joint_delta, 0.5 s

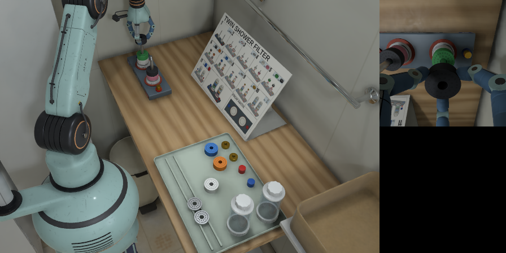R joints 35 36 71 5 67 -13, 488 -338 1019, 0 0 -100, 92 -40 0, 41, tips 0 -29 146, 25 15 146, -24 14 146. Torso joints 278. Base. Camera -811 -107 1950, 63 -22 -75, -32 -95 1

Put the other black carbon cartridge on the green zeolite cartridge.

R496532532502436498486t500511496i484492493m515492494 B500500500
